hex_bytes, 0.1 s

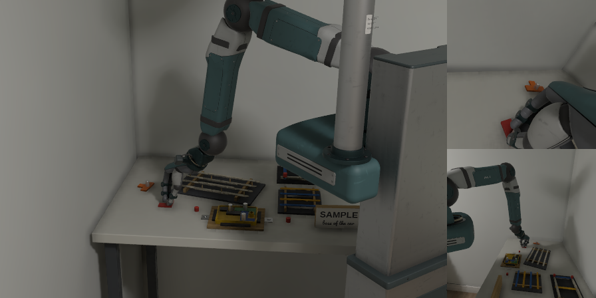R -153 742 1538, -26 95 -16, -54 0 84, 5, tips 15 35 124, 21 56 126, 4 56 126. Camera 768, 0 36 93, 100 0 0

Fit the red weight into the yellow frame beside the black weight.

823800795800800800FF6800800800800800800800800800
